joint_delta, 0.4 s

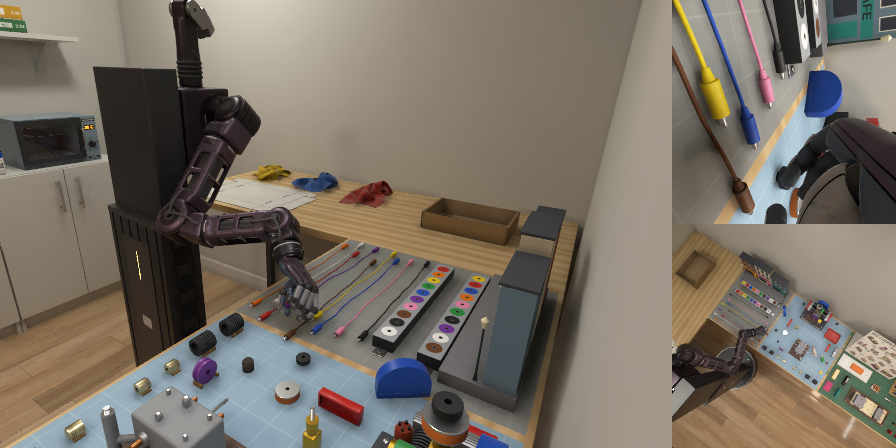R joints -45 1 82 113 2 -72 5, -150 -554 38, -63 -8 -77, 12 -99 0, 8, tips 14 25 91, 15 54 92, 5 36 63, -8 34 56, -17 33 50. Torso joints 663. Base. Camera -648 -1025 490, 75 56 -35, 60 -80 3

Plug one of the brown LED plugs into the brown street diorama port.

R504497496491495513501500t500500500i500500500m500500500r500500501l500500500 B500500500
